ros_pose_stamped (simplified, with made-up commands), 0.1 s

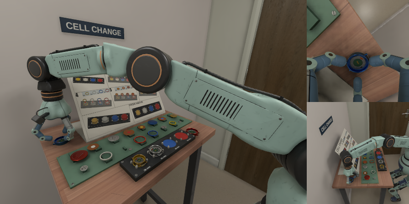R 583 316 881, 0 1 -100, 93 36 0, 47, tips 0 -32 132, 27 16 133, -27 15 132. Base. Camera 27 396 1179, 67 -67 -31, -70 -71 3
pose: {position: {x: 0.5833, y: 0.3157, z: 0.8807}, orientation: {x: -0.564, y: -0.826, z: -0.003, w: 0.001}}
gripper: {position: 0.0473}
thumb: {thumb_x: 0.0000, thumb_y: -0.0320, thumb_z: 0.1324}
index: {index_x: 0.0274, index_y: 0.0155, index_z: 0.1327}
middle: {middle_x: -0.0274, middle_y: 0.0155, middle_z: 0.1323}
base: {forward: 0.0000, left: 0.0000, turn_left: 0.000}

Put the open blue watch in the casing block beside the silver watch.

pose: {position: {x: 0.5841, y: 0.3159, z: 0.8773}, orientation: {x: -0.563, y: -0.827, z: -0.004, w: -0.001}}
gripper: {position: 0.0470}
thumb: {thumb_x: 0.0000, thumb_y: -0.0321, thumb_z: 0.1324}
index: {index_x: 0.0272, index_y: 0.0159, index_z: 0.1326}
middle: {middle_x: -0.0269, middle_y: 0.0158, middle_z: 0.1321}
base: {forward: -0.0002, left: -0.0001, turn_left: 0.000}
